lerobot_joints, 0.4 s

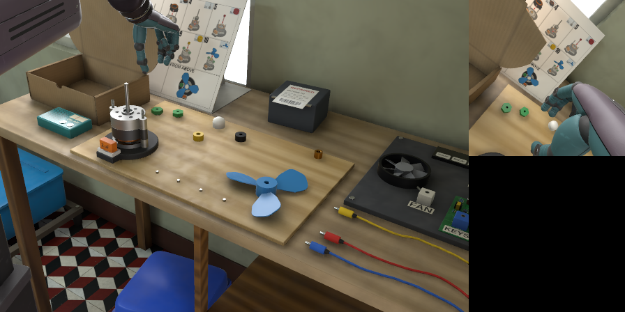R joints -14 66 -18 104 6 -23 25, 562 -34 174, 1 0 -100, 94 -34 1, 47, tips 15 16 124, 24 79 126, 6 78 125, -10 41 66, -21 39 60. Torso joints 933. Base. Camera -455 -411 583, 84 16 -51, 20 -98 3
{"j1.pos": -14.4, "j2.pos": 66.1, "j3.pos": -17.9, "j4.pos": 104.4, "j5.pos": 6.4, "j6.pos": -22.7, "j7.pos": 25.2, "grip.pos": 49, "thumb_x.pos": 15.1, "thumb_y.pos": 16.3, "thumb_z.pos": 123.7, "index_x.pos": 23.8, "index_y.pos": 79.0, "index_z.pos": 125.6, "middle_x.pos": 6.1, "middle_y.pos": 78.0, "middle_z.pos": 125.2, "ring_x.pos": -9.8, "ring_y.pos": 40.5, "ring_z.pos": 66.1, "little_x.pos": -21.3, "little_y.pos": 38.8, "little_z.pos": 60.0, "t1.pos": 933.3, "forward.pos": 0.0, "left.pos": 0.0, "turn_left.pos": 0.0}

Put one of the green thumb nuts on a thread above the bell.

{"j1.pos": -26.7, "j2.pos": 78.3, "j3.pos": -32.3, "j4.pos": 89.7, "j5.pos": 31.7, "j6.pos": -4.7, "j7.pos": 32.8, "grip.pos": 51, "thumb_x.pos": 15.1, "thumb_y.pos": 14.8, "thumb_z.pos": 123.5, "index_x.pos": 23.8, "index_y.pos": 79.4, "index_z.pos": 125.8, "middle_x.pos": 6.1, "middle_y.pos": 78.1, "middle_z.pos": 125.4, "ring_x.pos": -9.9, "ring_y.pos": 40.6, "ring_z.pos": 66.6, "little_x.pos": -21.3, "little_y.pos": 38.8, "little_z.pos": 59.3, "t1.pos": 933.3, "forward.pos": 0.1, "left.pos": 0.0, "turn_left.pos": 0.0}
